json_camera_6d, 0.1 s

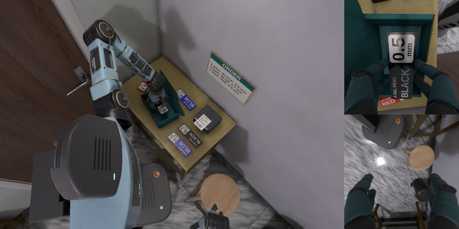R 146 447 885, 0 39 92, 78 -58 24, 112, tips 19 -66 131, 19 66 131, -19 66 131, -19 -66 131. L -77 -68 1182, 1 39 92, -86 48 -20, 47, tips 19 31 131, 19 -32 131, -19 -32 131, -19 32 131. Base. Camera 1161, 0 -39 -92
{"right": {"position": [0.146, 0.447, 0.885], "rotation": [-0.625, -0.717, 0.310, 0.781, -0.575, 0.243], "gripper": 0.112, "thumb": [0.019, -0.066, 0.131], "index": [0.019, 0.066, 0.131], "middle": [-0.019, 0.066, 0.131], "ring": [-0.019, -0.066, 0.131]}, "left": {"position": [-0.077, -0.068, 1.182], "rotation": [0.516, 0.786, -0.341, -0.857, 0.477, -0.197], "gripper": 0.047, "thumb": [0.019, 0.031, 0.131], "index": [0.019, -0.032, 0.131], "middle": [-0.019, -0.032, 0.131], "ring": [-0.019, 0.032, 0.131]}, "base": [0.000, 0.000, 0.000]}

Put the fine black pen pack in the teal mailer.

{"right": {"position": [0.146, 0.447, 0.885], "rotation": [-0.625, -0.717, 0.310, 0.781, -0.575, 0.243], "gripper": 0.112, "thumb": [0.019, -0.066, 0.131], "index": [0.019, 0.066, 0.131], "middle": [-0.019, 0.066, 0.131], "ring": [-0.019, -0.066, 0.131]}, "left": {"position": [-0.073, -0.059, 1.212], "rotation": [0.510, 0.789, -0.341, -0.860, 0.471, -0.196], "gripper": 0.032, "thumb": [0.019, 0.027, 0.130], "index": [0.019, -0.023, 0.130], "middle": [-0.019, -0.024, 0.130], "ring": [-0.019, 0.024, 0.130]}, "base": [0.000, 0.000, 0.000]}
